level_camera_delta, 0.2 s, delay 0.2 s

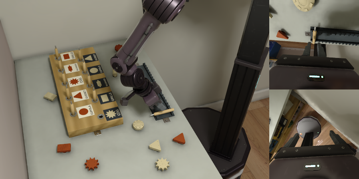R 235 799 1444, 0 100 0, 48 0 88, 110. L 105 921 884, 53 83 17, -31 0 95, 22. Base. Camera 1788, 0 69 72, 100 0 0

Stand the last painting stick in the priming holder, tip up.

R500500500500500500500 L505508499501500498500 B500500500
